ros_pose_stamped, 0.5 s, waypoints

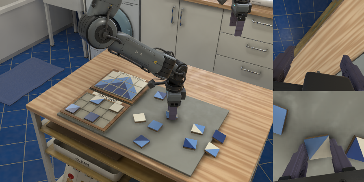R 165 -224 29, 0 0 -100, -3 100 0, 44. L 451 106 253, 0 0 -100, 0 -100 0, 94. Base. Camera 58 -1202 849, -3 81 -59, 100 4 0
right_pose: {position: {x: 0.1652, y: -0.2243, z: 0.0291}, orientation: {x: -0.016, y: 1.000, z: -0.001, w: 0.001}}
right_gripper: {position: 0.0441}
left_pose: {position: {x: 0.4511, y: 0.1056, z: 0.2526}, orientation: {x: 1.000, y: 0.000, z: 0.000, w: 0.000}}
left_gripper: {position: 0.0940}
base: {forward: 0.0000, left: 0.0000, turn_left: 0.000}

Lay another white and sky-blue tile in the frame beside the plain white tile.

right_pose: {position: {x: 0.1550, y: -0.2226, z: 0.0548}, orientation: {x: -0.012, y: 1.000, z: 0.000, w: 0.002}}
right_gripper: {position: 0.0391}
base: {forward: -0.0004, left: 0.0001, turn_left: 0.000}
